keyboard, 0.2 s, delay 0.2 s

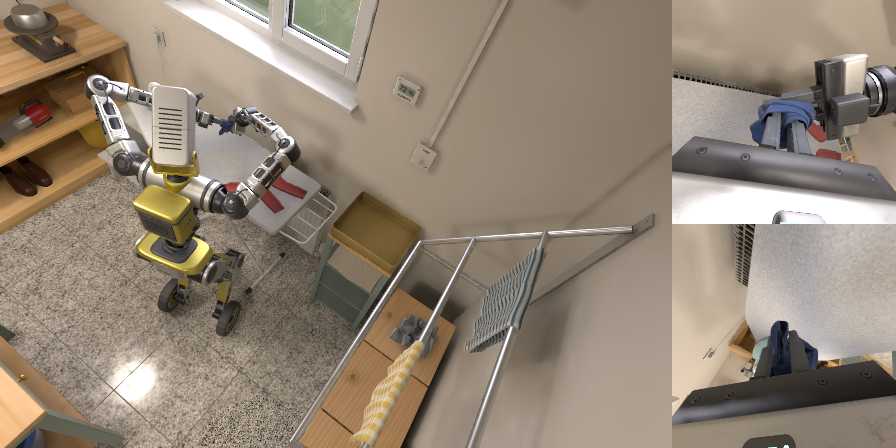R -295 1191 1362, -51 76 40, 2 47 -88, 15. L -314 1162 1349, 86 44 26, 47 -49 -74, 10. Base. Camera 2195, 14 80 58, 98 -18 0

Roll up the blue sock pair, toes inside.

R> r1 x8 L> a3 r1 s1 z2
